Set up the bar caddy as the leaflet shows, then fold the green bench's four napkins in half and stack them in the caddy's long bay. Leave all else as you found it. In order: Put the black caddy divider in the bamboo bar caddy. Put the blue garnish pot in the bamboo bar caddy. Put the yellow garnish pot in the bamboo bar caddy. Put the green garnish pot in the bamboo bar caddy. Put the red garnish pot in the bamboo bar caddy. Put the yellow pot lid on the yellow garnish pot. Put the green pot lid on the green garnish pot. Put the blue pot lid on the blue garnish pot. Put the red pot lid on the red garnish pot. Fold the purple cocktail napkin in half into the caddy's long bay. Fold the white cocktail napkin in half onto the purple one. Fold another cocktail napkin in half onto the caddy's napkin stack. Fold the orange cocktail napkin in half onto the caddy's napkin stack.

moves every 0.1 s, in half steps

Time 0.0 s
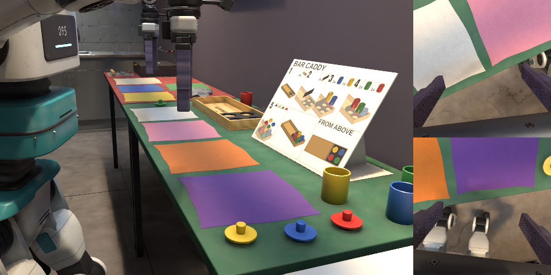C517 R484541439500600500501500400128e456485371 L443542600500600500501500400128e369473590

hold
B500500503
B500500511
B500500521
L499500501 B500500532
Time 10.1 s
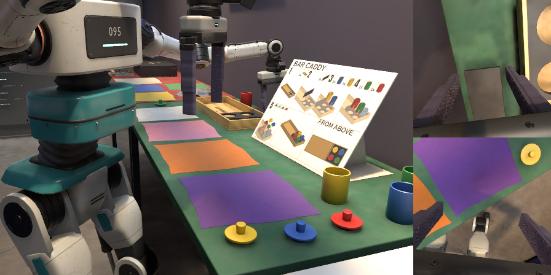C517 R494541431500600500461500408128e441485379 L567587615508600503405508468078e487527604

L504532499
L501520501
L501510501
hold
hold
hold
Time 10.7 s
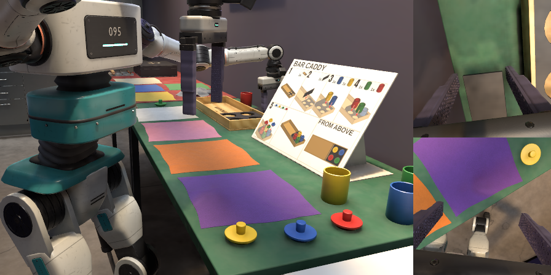C517 R494541431500600500461500408128e441485379 L567591615508600503405509469078e487529603

L499498499501500499460
L500500500500500500460
L500500500500500500460
hold
L500500500500500500460
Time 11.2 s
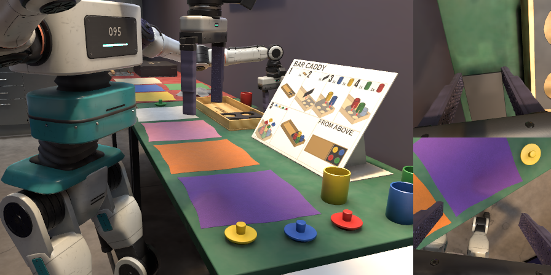C517 R494541431500600500461500408128e441485379 L567591614509600503406509469062e487529604

L500500500500500500490
L500500500500500500490
L500500500500500500490
hold
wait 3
L500484500
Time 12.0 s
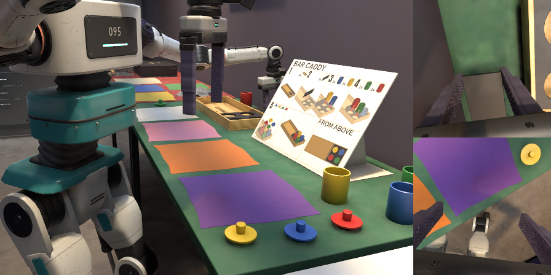C517 R494541431500600500461500408128e441485379 L567591614508600503406509469061e487529604

L497466500
R500500500 L494450500
L491444497
L483442494
L474444492
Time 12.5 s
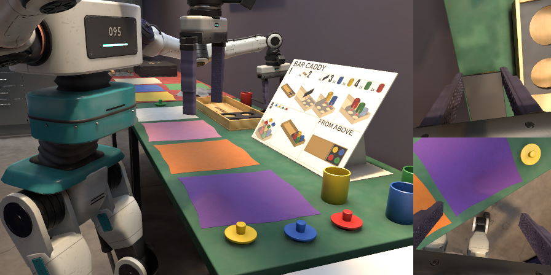C517 R494541432500600500461500408128e441485380 L566579614509600503406509468061e485524607

L469454489
L469464489
L474472492
L483480494
L491490497
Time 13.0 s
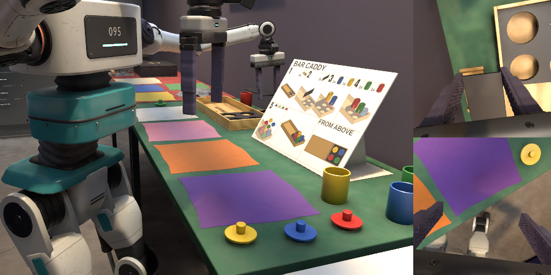C517 R494541432500600500461500408128e441485380 L558568611509600503406509468061e479517612

hold
L500500500
hold
R500500500500500500497 L497500497
R500498503503500500500 L482494487499498501500
R500498506506500497492 L463488472496496504500
